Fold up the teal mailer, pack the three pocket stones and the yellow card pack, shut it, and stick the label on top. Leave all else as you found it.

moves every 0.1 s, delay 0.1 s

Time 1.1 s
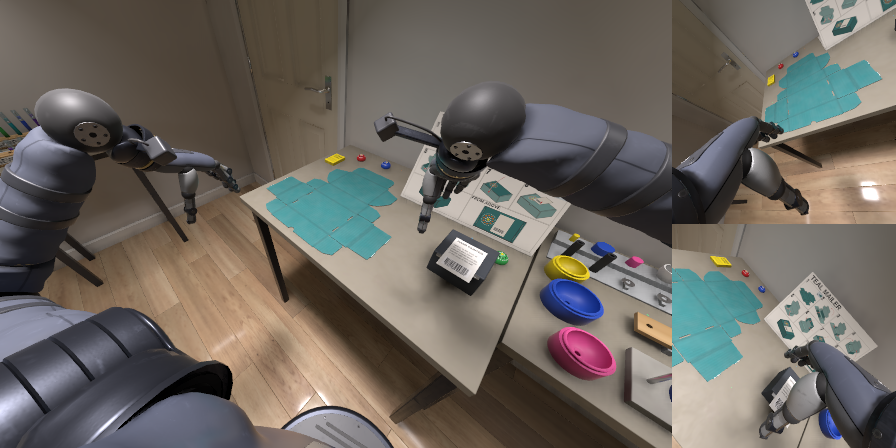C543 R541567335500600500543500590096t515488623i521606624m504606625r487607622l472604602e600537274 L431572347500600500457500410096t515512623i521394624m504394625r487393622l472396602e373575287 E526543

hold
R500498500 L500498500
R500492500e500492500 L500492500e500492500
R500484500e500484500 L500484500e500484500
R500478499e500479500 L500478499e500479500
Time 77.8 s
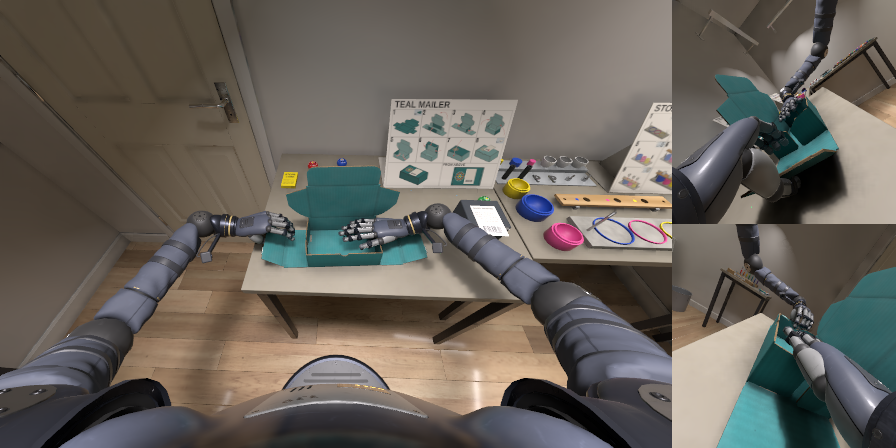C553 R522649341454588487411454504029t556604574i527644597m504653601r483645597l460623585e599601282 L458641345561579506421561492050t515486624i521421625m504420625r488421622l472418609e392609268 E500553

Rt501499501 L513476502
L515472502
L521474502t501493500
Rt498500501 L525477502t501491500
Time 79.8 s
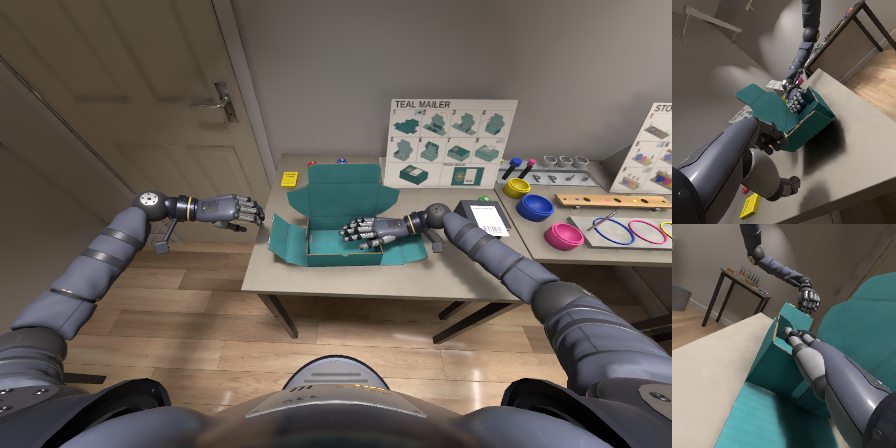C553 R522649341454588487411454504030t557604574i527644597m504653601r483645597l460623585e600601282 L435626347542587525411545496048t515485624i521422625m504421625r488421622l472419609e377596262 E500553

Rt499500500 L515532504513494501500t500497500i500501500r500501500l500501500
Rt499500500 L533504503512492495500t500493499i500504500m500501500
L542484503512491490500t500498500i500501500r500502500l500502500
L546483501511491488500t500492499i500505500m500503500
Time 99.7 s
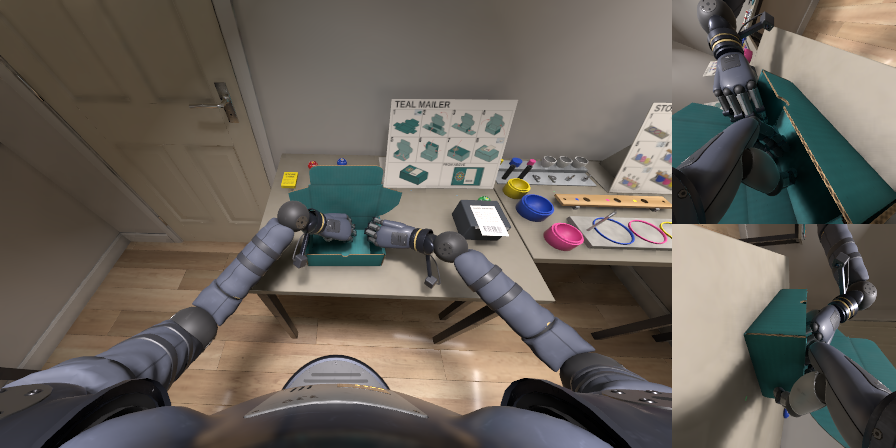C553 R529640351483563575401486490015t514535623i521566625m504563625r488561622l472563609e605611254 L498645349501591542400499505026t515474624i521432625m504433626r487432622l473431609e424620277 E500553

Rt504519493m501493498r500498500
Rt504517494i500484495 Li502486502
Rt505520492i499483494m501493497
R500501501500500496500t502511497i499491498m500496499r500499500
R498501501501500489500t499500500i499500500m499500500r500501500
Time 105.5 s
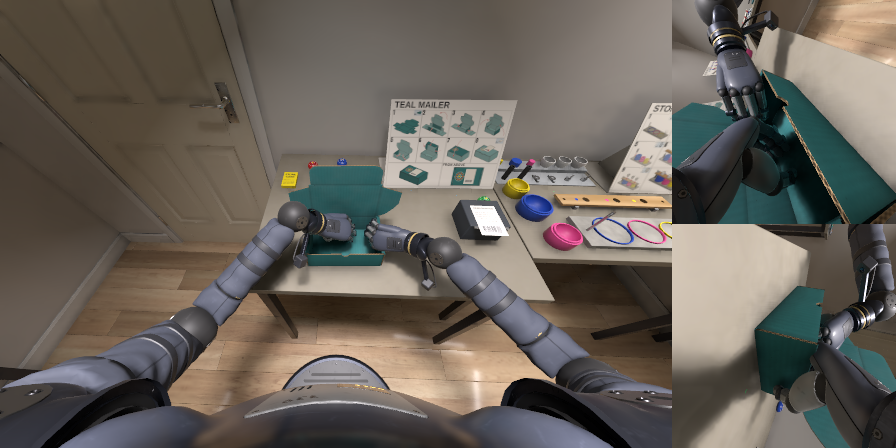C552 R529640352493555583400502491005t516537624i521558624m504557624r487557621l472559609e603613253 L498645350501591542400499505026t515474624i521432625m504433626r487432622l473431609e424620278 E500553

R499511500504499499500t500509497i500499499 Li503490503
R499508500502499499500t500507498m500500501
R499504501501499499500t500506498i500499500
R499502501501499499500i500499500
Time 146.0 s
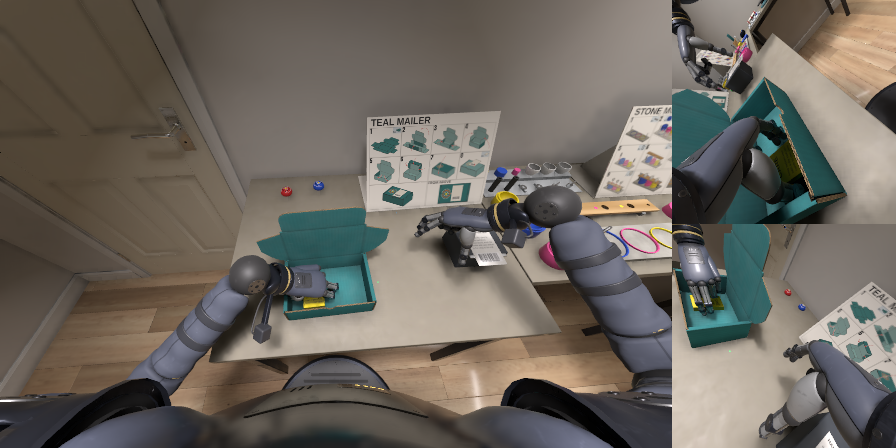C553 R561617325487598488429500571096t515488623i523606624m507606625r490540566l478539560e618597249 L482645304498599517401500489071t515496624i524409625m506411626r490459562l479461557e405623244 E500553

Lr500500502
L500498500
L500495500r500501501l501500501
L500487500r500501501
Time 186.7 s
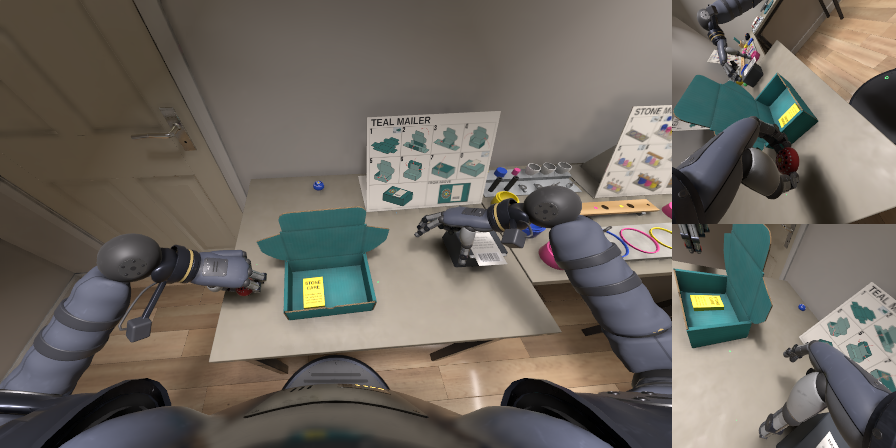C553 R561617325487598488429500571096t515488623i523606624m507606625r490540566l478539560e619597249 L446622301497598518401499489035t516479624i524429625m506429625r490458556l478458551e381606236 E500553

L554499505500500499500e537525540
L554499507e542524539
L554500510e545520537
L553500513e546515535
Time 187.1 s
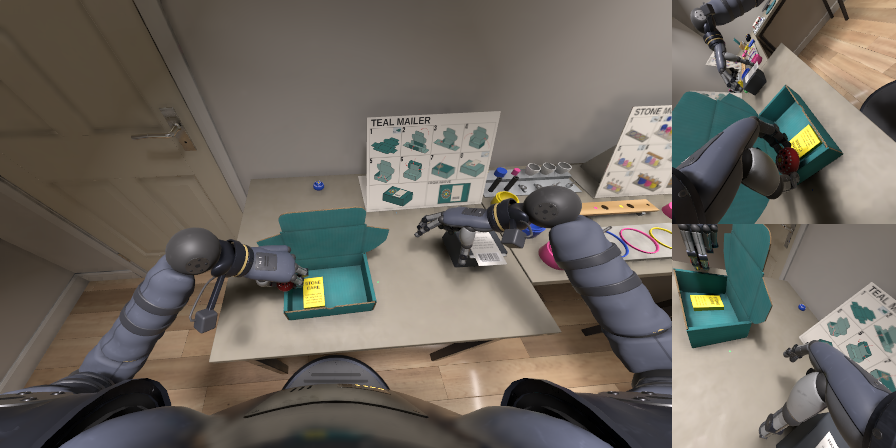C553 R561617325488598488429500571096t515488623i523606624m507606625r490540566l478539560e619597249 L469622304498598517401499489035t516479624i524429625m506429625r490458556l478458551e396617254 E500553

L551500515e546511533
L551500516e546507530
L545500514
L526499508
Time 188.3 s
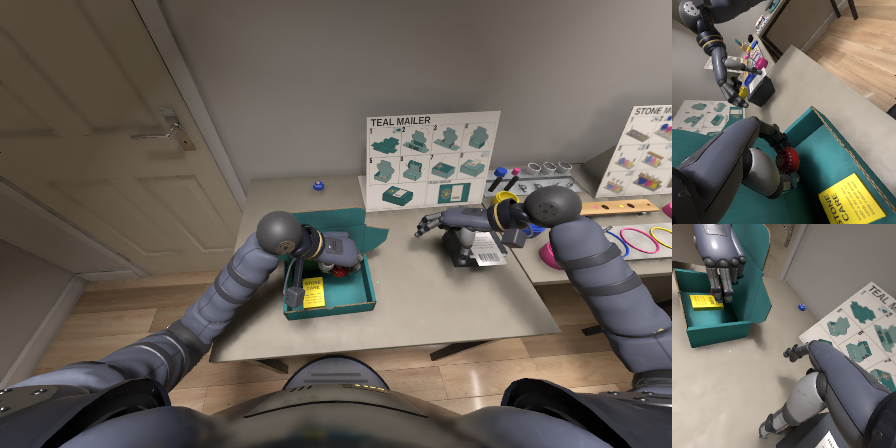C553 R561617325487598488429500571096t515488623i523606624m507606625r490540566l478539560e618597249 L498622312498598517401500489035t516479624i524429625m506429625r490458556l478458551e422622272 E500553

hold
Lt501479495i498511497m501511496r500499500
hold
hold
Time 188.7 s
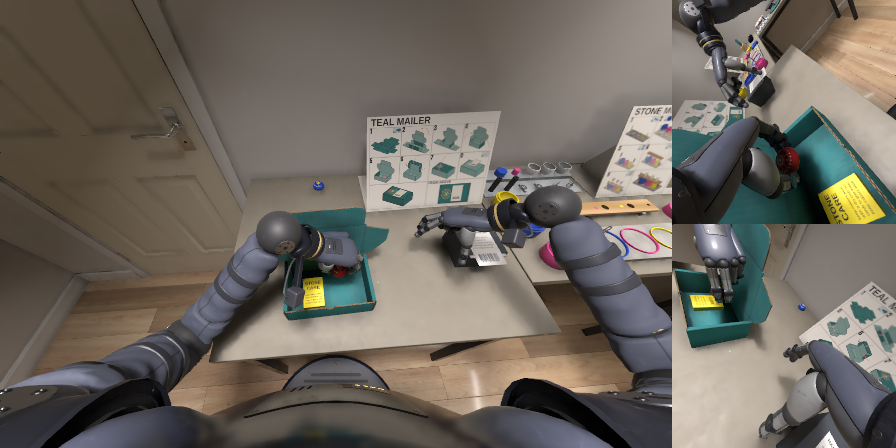C553 R561617325487598488429500571096t515488623i523606624m507606625r490540566l478539560e618597249 L498622312498598517401500489035t516479624i524429625m506429625r490457556l478458551e422622272 E500553

hold
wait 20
L500503500
L500521500
L500540500
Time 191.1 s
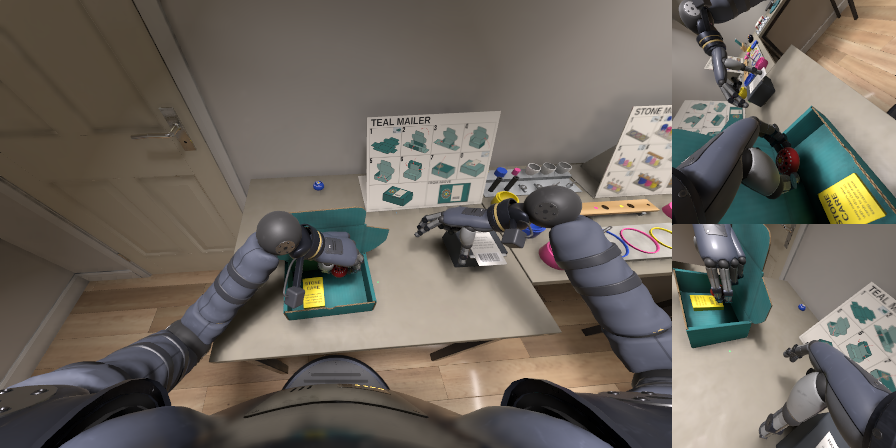C553 R561617325487598488429500571096t515488623i523606624m507606625r490540566l478539560e618597249 L498622312498598518401500489035t516480624i524430625m507429625r490457556l478458551e422622271 E500553

L499545500
L500539500
L500527500
L500516500e499503490
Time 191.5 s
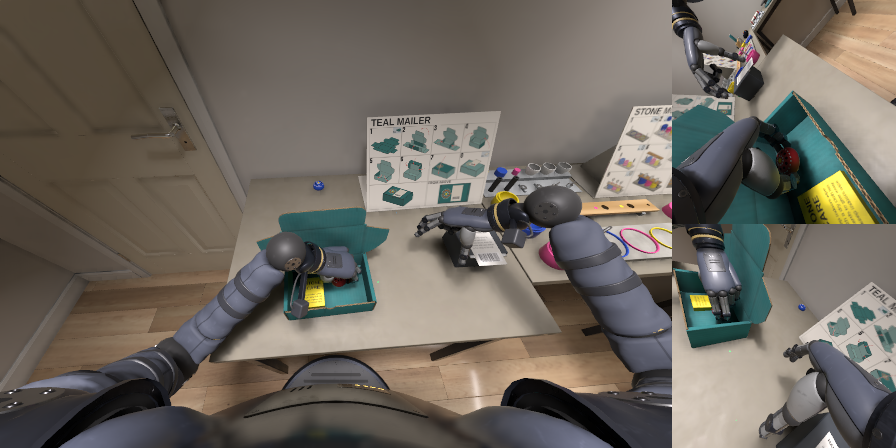C553 R561617325487598488429500571096t515488623i523606624m507606625r490540566l478539560e619597249 L498638312498598517401500489035t516480624i524430625m507429625r490457556l478458551e417624262 E500553

L500508500
L500504500t501483497i499507499m499508498
Lt500494499i500503499m500503499
Lt500501500i500499500m500499500
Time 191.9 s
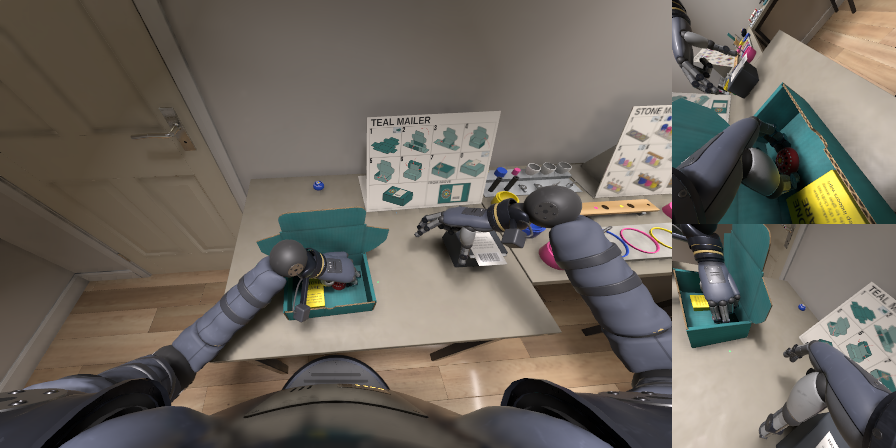C553 R561617325487598488429500571096t515488623i523606624m507606625r490540566l478539560e618597249 L498644312498598518401500489035t516480624i524430625m507429625r490457556l478458551e417625260 E500553

Lt500502500i500498500m501498500
Lt500503500i500497500m500497500
Lt500504500i500496500m500496500
Lt500507500i500490500m500492500r500502503l501502504
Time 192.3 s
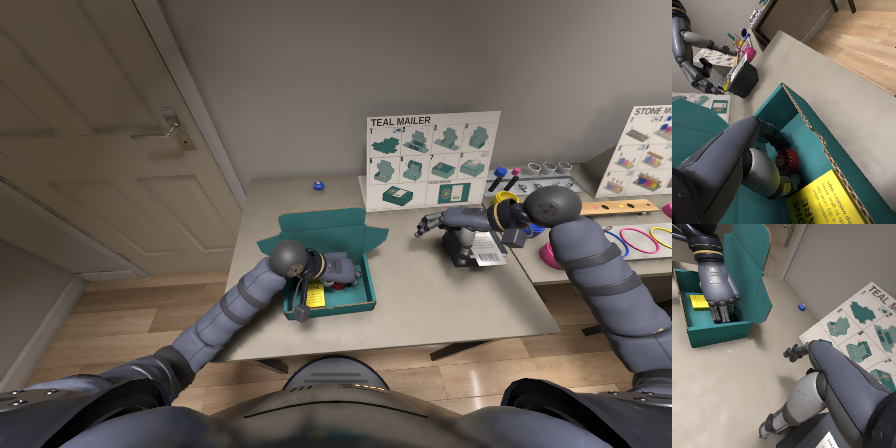C553 R561617325487598488429500571096t515488623i523606624m507606625r490540566l478539560e619597249 L498644312498598518401500489040t515483625i524428625m507426625r490457556l478458551e417625260 E500553

Lt500505500i500489500r500501503l500501503
Li500490500m499496500r500502507l501502506
Li500494500r500500504l500501503
Lt500499500r500500504l500500503
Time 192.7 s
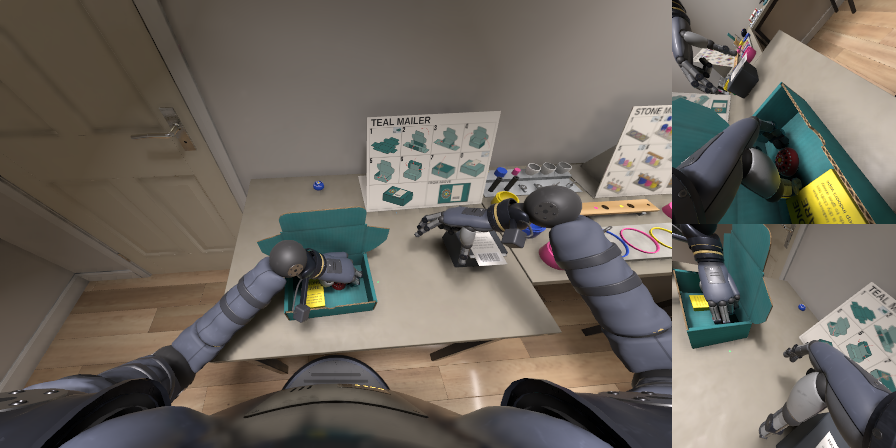C553 R561617325487598488429500571096t515488623i523606624m507606625r490540566l478539560e619597249 L498645312498598517401500489055t515488625i524417625m507419625r490459560l478460554e417625260 E500553

Lt500499500r500500502l500500502
L500499500r500500502
L500498500i500501500
L500495500i500503500r500500501l501500501
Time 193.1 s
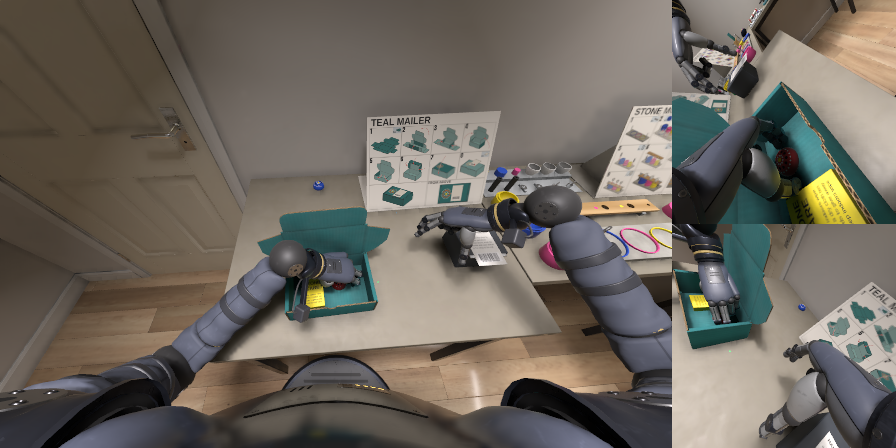C553 R561617325487598488429500571096t515488623i523606624m507606625r490540566l478539560e619597249 L498644312498598517401500489056t515487625i524415625m506419625r490459564l478461558e417625260 E500553

L500487500i500504500r500501501
L500477500
L500468500r500501501l500500501
L500463500
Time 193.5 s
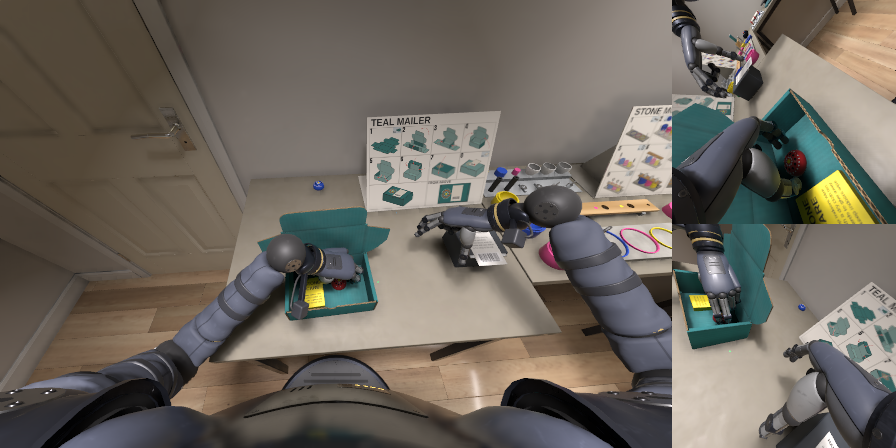C553 R561617325487598488429500571096t515488623i523606624m507606625r490540566l478539560e619597249 L498637312498598518401500489054t515487625i524418625m506419625r490460565l479461559e417624262 E500553

L500460500
L500463500e513494521
L500477500
L500492500
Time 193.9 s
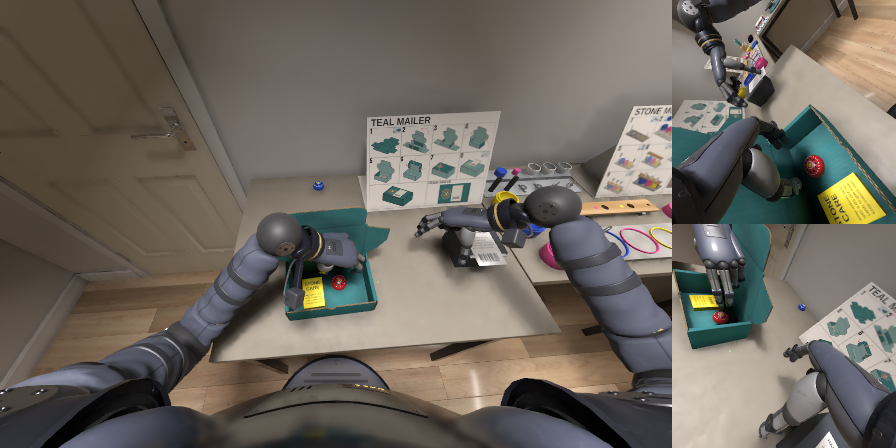C553 R561617325487598488429500571096t515488623i523606624m507606625r490540566l478539560e619597249 L498622312498598518401500489054t515487625i524418625m506419625r490460566l478461560e421622271 E500553

hold
hold
hold
L500500500
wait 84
R515499511502501498500t500509501i500491501m500495500 L478500493499500500500t500502500i500498500m500498500
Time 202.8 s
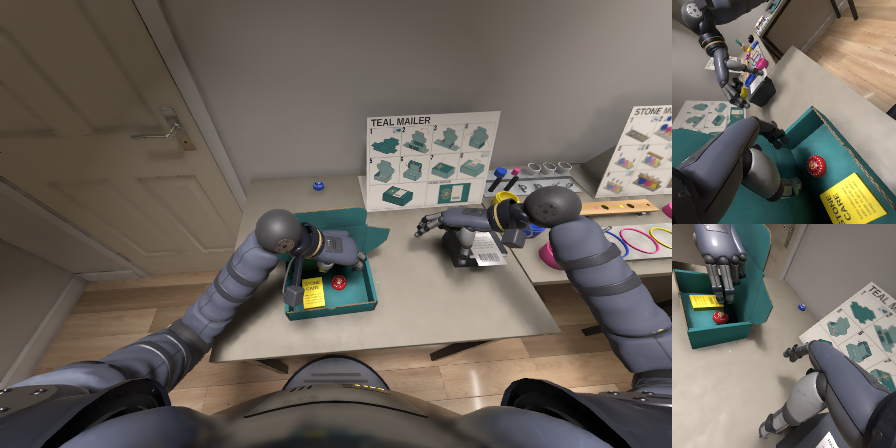C553 R561617325487598488429500571096t515488623i523606624m507606625r490540566l478539560e618597249 L498621312498598517401500489054t515487625i524418625m506419625r490460566l478461560e422622272 E500553

R530499522504503495500t500516501i500484501m500488500 L457501486498500500500
R536498527505504494500t500515501i500486501m500488500 L446501483498499499500
R536498527506503493500t500512500i500488500m500488500 L446501484498499499500e454493466
R537499527506503493500i500495500m500488500 L447501487498500500500t500501500e456488465
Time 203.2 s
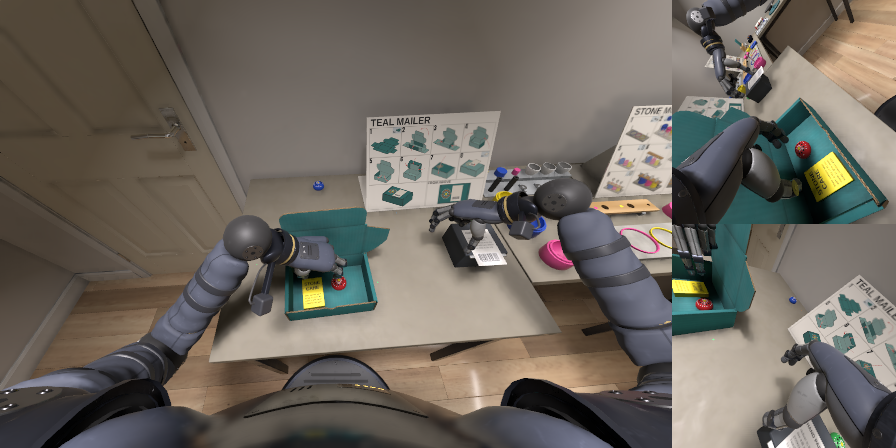C553 R572617333492599493432500573077t515502624i523591625m507596625r490540566l478539560e620595250 L484621308499599516401500489057t515489625i524417625m506417625r490460566l478461560e409621264 E500553

R537499527505503494500t500506500i500496500m500494500 L447501489e456483464
R537499527505503494500i500497500m500495500 L446500492e457478462
R536500527506504494500t500504500i500498500m500499500r500500499l501500499 L445501493e461475460
R535501527506504494500t500510500i500495500m500496500r500500498l501500498 L445501494e466473459
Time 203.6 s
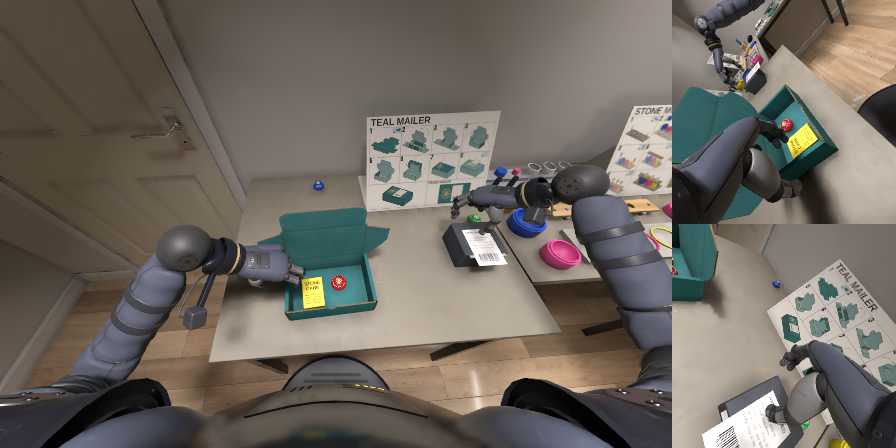C553 R588617345501600500435501576061t515510624i523585626m506586625r490540566l478539560e621592254 L461621303499599514401501489058t515490625i524417625m506417625r490460566l478461560e390614248 E500553

R535504527505503493500t500503500i500499500m500498500r500500499l501500500 L445501494e474474461
R535507528505503493500t500497500r500500501 L447500499e481479468
R534509529505503494500r500500501l500500501 L450500507e487484481
R534510529 L463500526e491490510
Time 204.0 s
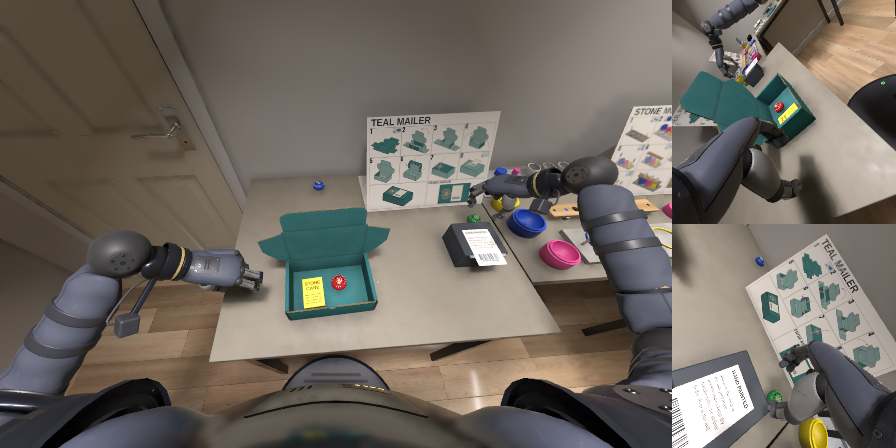C553 R604618357511599508439500579054t515514624i523582626m506583625r490540565l479539559e620591260 L438621301499599514401501489058t515490625i524417625m506417625r490460566l478461560e378603232 E500553

R531510528502501499500 L478499544e494494536
R519508519 L489498554e498497550
R507504507 L495498552e503500549
R501500499500500499500 L498498531
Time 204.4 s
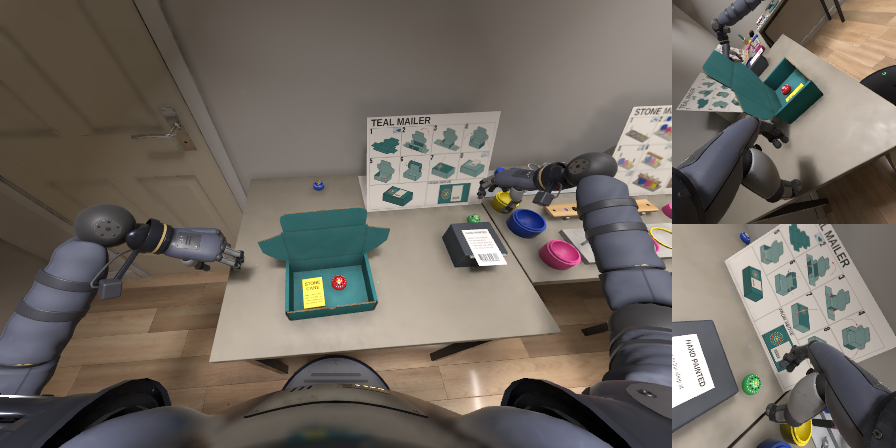C553 R616622367513599510441500580058t515510624i523583625m506583625r490540566l479539560e617590269 L427621314499599514401501489058t515490625i524417625m506417625r490460566l478461560e376600242 E500553

R500498498 L499498510
hold
L501500499
hold
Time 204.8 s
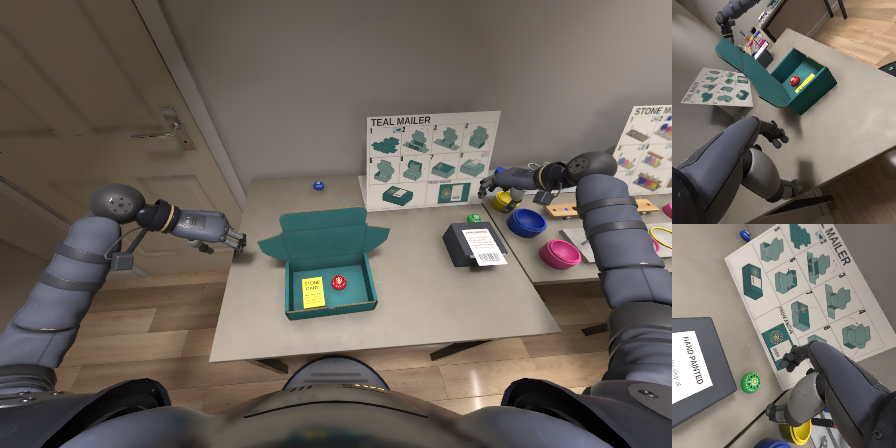C553 R616622368514598510440500580058t515510624i523583625m506583625r490540566l479539560e617590269 L426620325499599514401500489058t515490625i524417625m506417625r490460566l478461560e377600251 E500553

hold
hold
R500500500
R500500501
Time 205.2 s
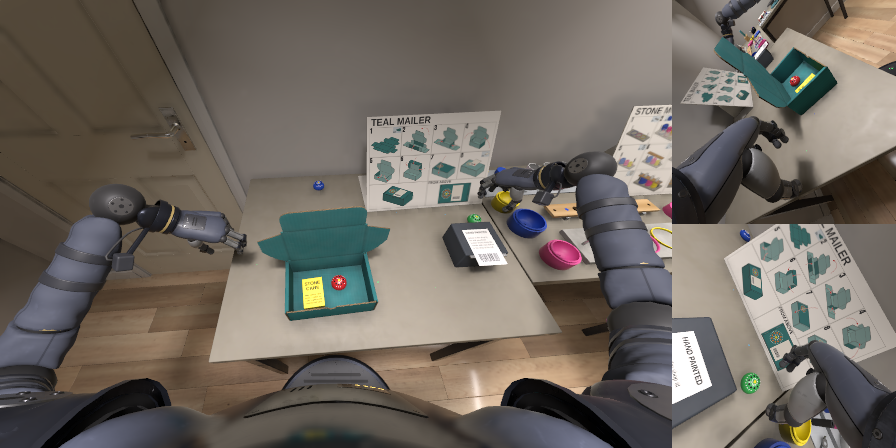C553 R616622367514598510440500580058t515510624i523583625m506583625r490540566l479539560e617590269 L426620325499599514401500489058t515490625i524417625m506417625r490460566l478461560e377600250 E500553

hold
hold
hold
R497507500500493501500
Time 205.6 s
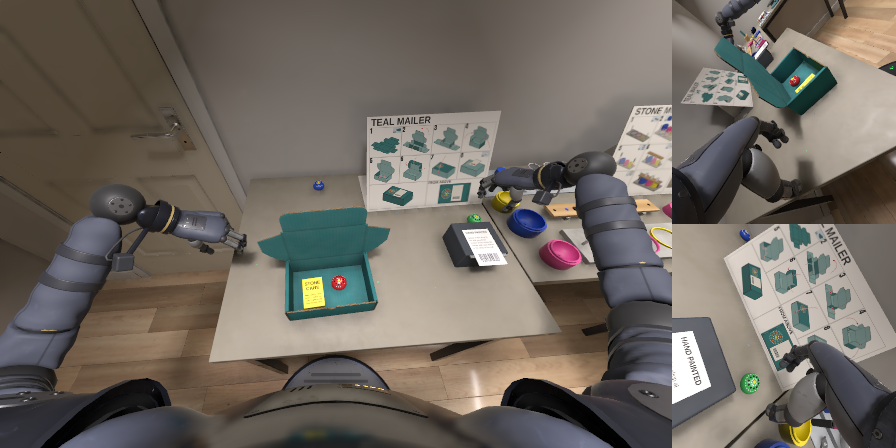C553 R616622368514598510440500580058t515510624i523583625m506583625r490540566l479539560e617590269 L426620325499599514401500489058t515490625i524417625m506417625r490460566l478461560e377600250 E500553

R495515500499486502500
R494519500498484502500
R494521501498485501500
R496529500499490501500
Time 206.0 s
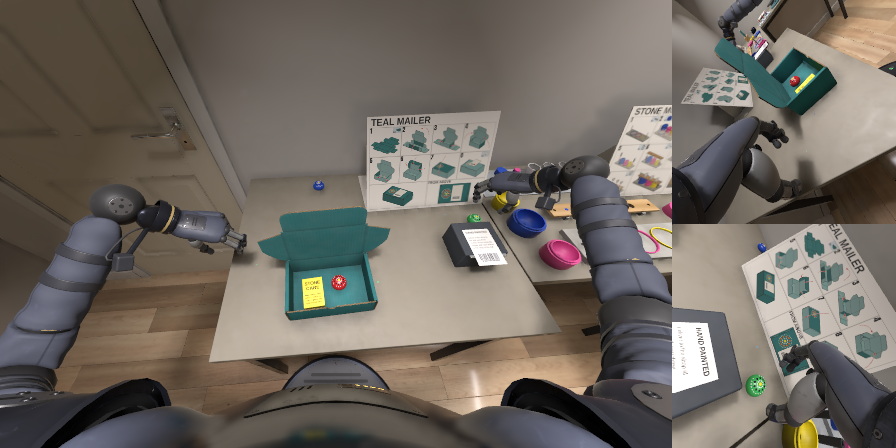C553 R615626368511599511431500572058t515510624i523583625m506583625r490540566l479539560e615591272 L426620325499599514401500489058t515490625i524417625m506417625r490460566l478461560e377600250 E500553

R498536500
R500534499
R500526500t500505500i500496500m500496500
R501516500t500506500i500495500m500495500
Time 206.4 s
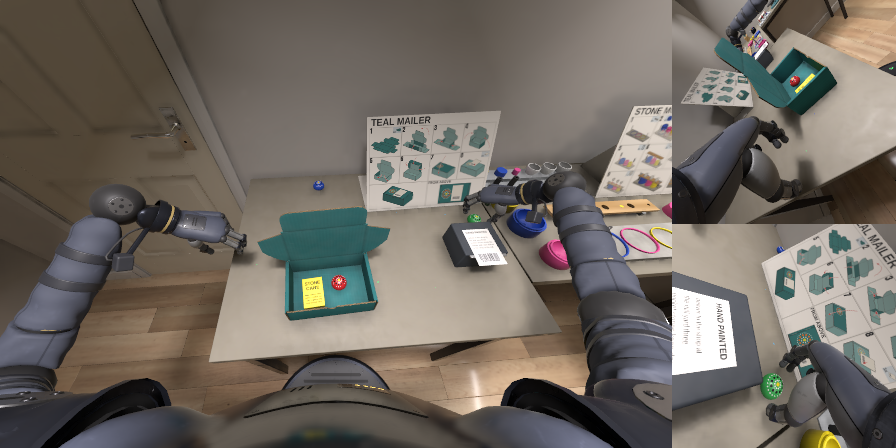C553 R613641368508599511423500563058t515510624i523583625m506583625r490540566l479539560e611594274 L426620325499599514401500489058t515490625i524417625m506417625r490460566l478461560e377600250 E500553

R500507500m500495500
R500502500t500504500i500495500m500495500
Rt500504500i500495500m500495500
Ri500495500m500495500
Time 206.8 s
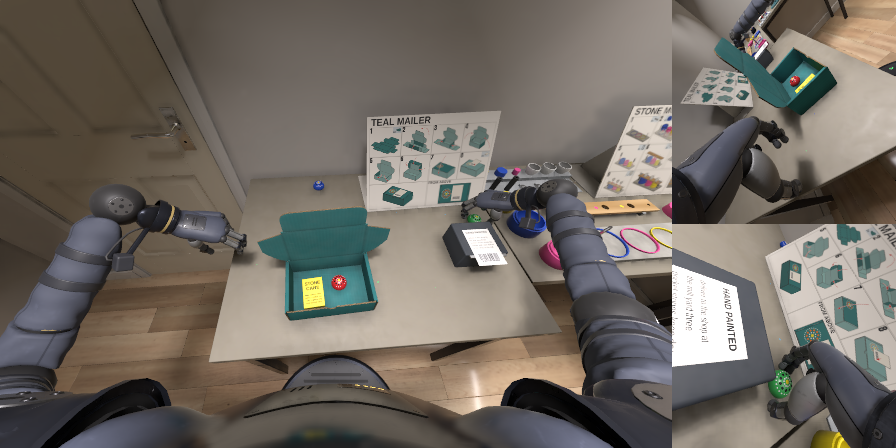C553 R613645368508599511423500563047t515516624i523578626m506578626r490540566l479539560e610595275 L426620325499599514401500489058t515490625i524417625m506417625r490460566l478461560e377600250 E500553

Rt500504500i500495500m500495500 L500500500
Rt499504500i500495500m500494500
Rt499499500i500494500m500499500
Ri500497500
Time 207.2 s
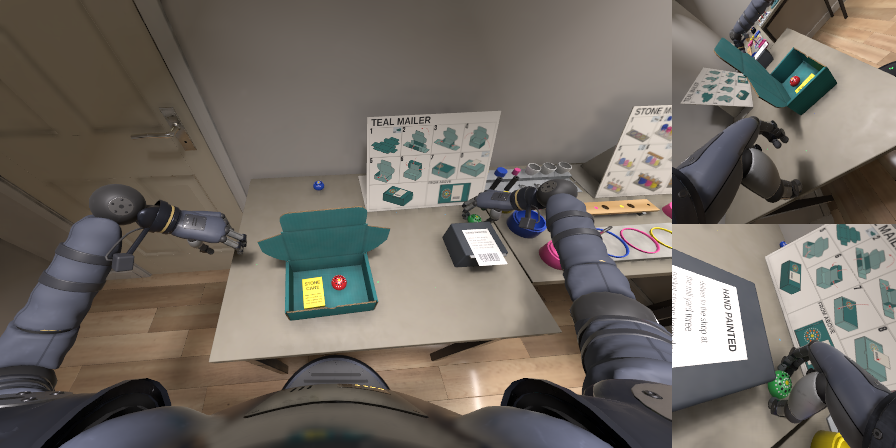C553 R613645368508599511423499564039t515519625i523574626m506572626r490540566l479539560e610595275 L426620325499599514401501489058t515490625i524417625m506417625r490460566l478461560e377600250 E500553

Rt501509498i500496499m500496498r500500499l500500499
R500500500t502519496i499493498m500491497r500500497l500500497
R500494500t502524494i499490497m500489496l501500497
R500485500t502522495r500500497
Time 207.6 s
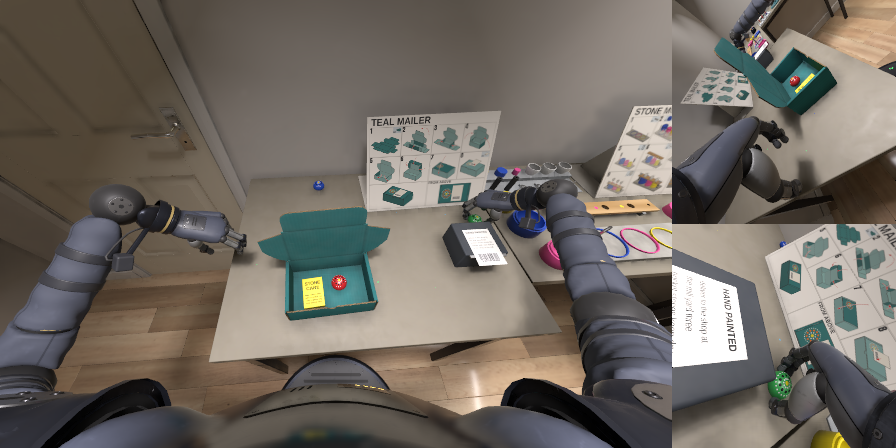C553 R613645368508599511423499564038t515519624i524572626m506572625r490540566l479539559e610595275 L426620325499599514401501489058t515490625i524417625m506417625r490460566l478461560e377600250 E500553

R500468500i499490498m499489497r500500497l501501497
R500454499
R499447498t501515497i499494499m500492498r500500497
R495449495r500500497l500500498
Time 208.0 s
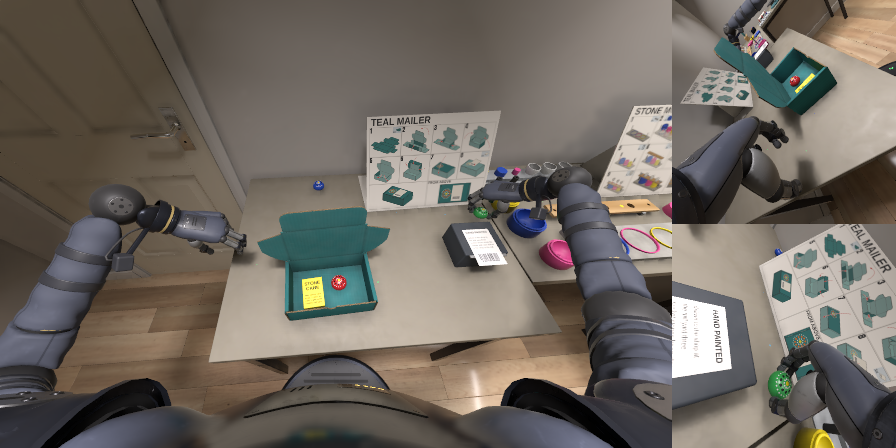C553 R613633368509599511423500564036t515520624i524571625m506571625r490540561l479540555e613592274 L426620325499599514401500489058t515490625i524417625m506417625r490460566l478461560e377600250 E500553

R485461486500499500500t501518496i499492498l500500498
R474475474500498500500t501520496i499491498m499490497r500501497l500500498
R466489466499495500500t502522495i499490498l500501498
R464497464499492501500
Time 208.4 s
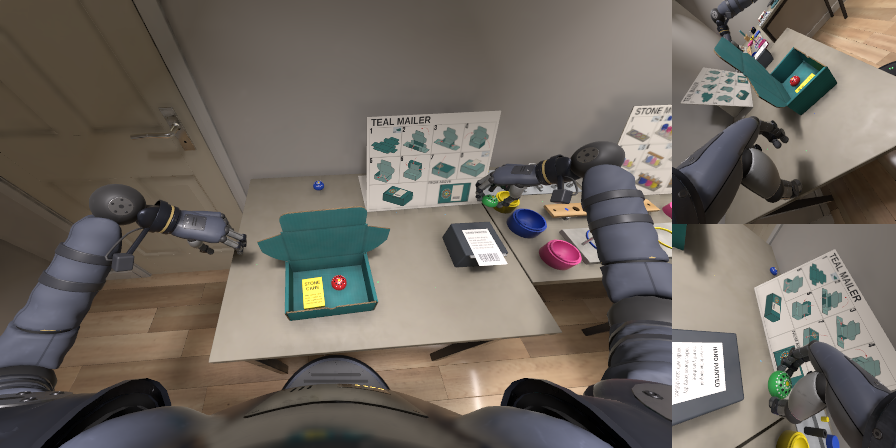C553 R607616362509599511422500563036t515520624i523571625m506571625r490540558l479540553e618589268 L426620325499599514401500489058t515490625i524417625m506417625r490460566l478461560e377600250 E500553

R463502464498490501500r500501499l500501499
R463504463498490501500m500489497l500501499
R463503463499490501500
R463503463499490501500r499502499
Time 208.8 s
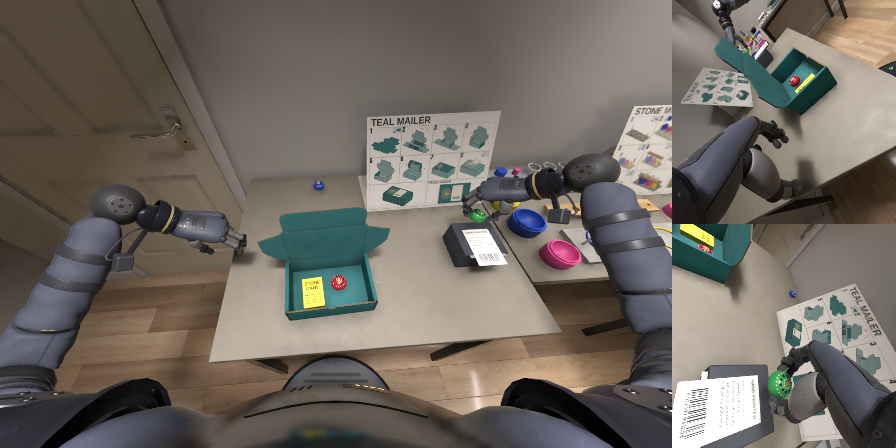C553 R591616346507599511415501552036t516521624i523572625m506571625r490541556l478541551e621591257 L426620325499599514401500489058t515490625i524417625m506417625r490460566l478461560e377600250 E500553

R463503463498490501500
R463503464498491501500
R462504466499491500500
R461504467499490500500
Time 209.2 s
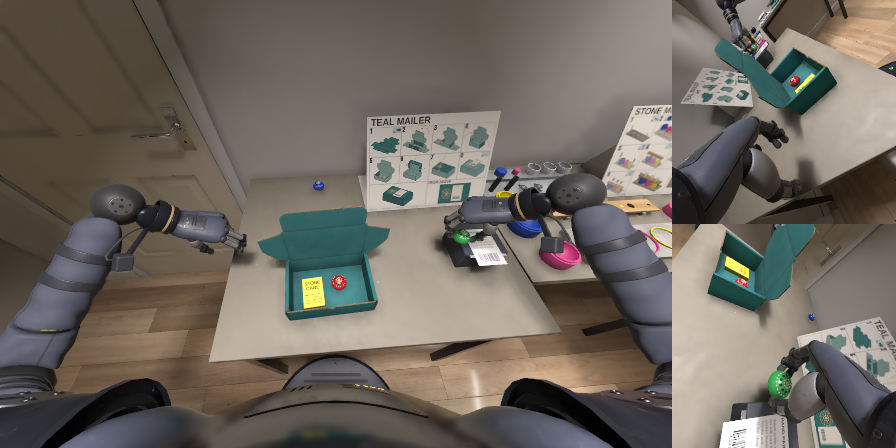C553 R577617333505599510409501541036t516520624i524572625m506571625r490543556l478542551e622592249 L426620325499599514401500489058t515490625i524417625m506417625r490460566l478461560e377600250 E500553

R459504467498490501500
R459505468498490501500
R458505470498490501500
R457505472499490501500
